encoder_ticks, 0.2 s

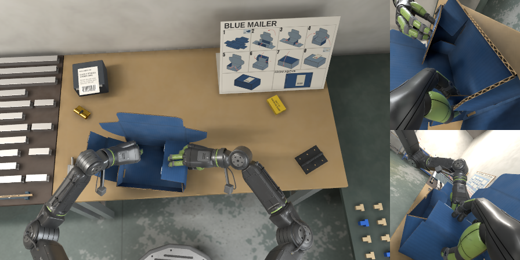R joints 58 34 -55 88 117 -57 -58, 490 -10 90, 2 53 -85, 0 85 53, 62, tips 15 8 125, 24 86 125, 6 85 123, -10 40 66, -21 39 60. L joints 42 40 -32 104 66 -71 -52, 534 175 40, 46 8 -88, -17 99 0, 0, tips 16 -34 125, 22 -49 125, 5 -47 122, -10 -43 56, -22 -42 51. Torso joints 297. Base. Camera 176 -85 1290, 35 3 -94, 8 -100 0
2714,2435,1418,3049,3375,1403,1389,62,15,8,125,24,86,125,6,85,123,-10,40,66,-21,39,60,2522,2507,1685,3230,2804,1235,1458,0,16,-34,125,22,-49,125,5,-47,122,-10,-43,56,-22,-42,51,297,0,0,2048

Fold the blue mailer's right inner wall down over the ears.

2716,2430,1405,3043,3363,1400,1394,63,15,8,125,24,85,125,6,87,127,-10,40,66,-21,39,60,2518,2505,1681,3221,2807,1236,1451,0,20,-45,122,21,-42,122,5,-46,121,-10,-43,56,-22,-42,51,297,0,0,2048
